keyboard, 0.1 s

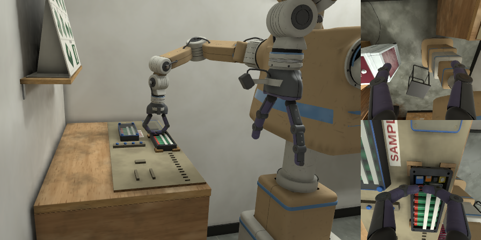R -94 384 1219, -4 100 2, 96 3 27, 5, tips 0 -11 130, 0 10 132. L 195 180 539, 0 100 0, -27 0 96, 126, tips 0 75 146, 0 -74 147. Base. Camera 413, 1 25 97, 100 -4 0

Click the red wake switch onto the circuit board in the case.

R> x5 thumb 0 -5 2 index 0 7 3
